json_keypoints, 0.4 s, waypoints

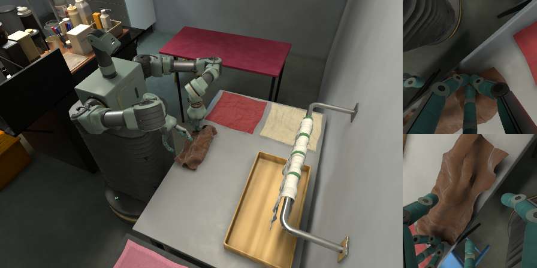R 370 -24 827, 57 0 -82, -82 0 -57, 108, tips 0 -62 146, 54 31 147, -53 31 147. L 402 100 819, 0 0 -100, 19 98 0, 0, tips 0 7 149, 8 -4 149, -8 -4 150. Base. Camera 839 -732 1769, -31 61 -73, 91 41 -4
{"right": {"points": [301.7, -23.6, 925.4, 422.7, -23.7, 863.4, 318.0, -24.2, 790.4], "thumb": [0.0, -61.8, 146.5], "index": [53.6, 30.7, 146.7], "middle": [-53.5, 31.0, 146.6]}, "left": {"points": [402.0, 99.9, 939.2, 404.2, 109.8, 819.2, 400.2, 89.9, 819.2], "thumb": [0.0, 7.4, 149.0], "index": [7.7, -3.7, 149.5], "middle": [-7.7, -4.0, 149.6]}, "base": [0.0, 0.0, 0.000]}

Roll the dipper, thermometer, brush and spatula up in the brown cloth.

{"right": {"points": [301.9, -23.6, 925.3, 422.9, -23.8, 863.4, 318.2, -24.3, 790.4], "thumb": [0.0, -62.4, 146.5], "index": [53.8, 30.8, 146.7], "middle": [-53.2, 31.2, 146.4]}, "left": {"points": [402.3, 101.9, 948.3, 405.5, 116.7, 828.3, 399.6, 87.0, 828.3], "thumb": [0.0, -9.4, 140.1], "index": [-13.2, 7.3, 136.5], "middle": [13.2, 7.0, 136.7]}}
